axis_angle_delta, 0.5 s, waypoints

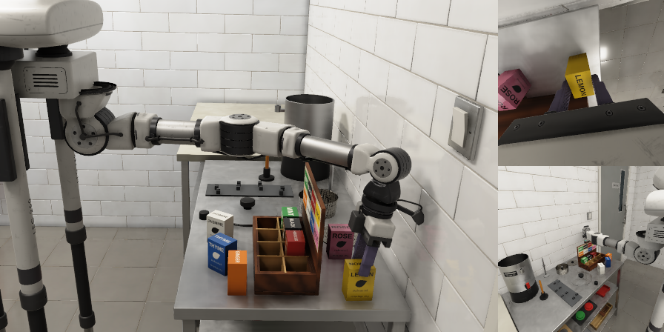R 856 -257 77, -15 0 -99, 4 -100 -1, 40. Base. Camera 590 -1136 607, 3 94 -34, 100 -2 2

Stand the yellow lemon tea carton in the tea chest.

position: 0.0 0.0 1.9; gripper: 3.7
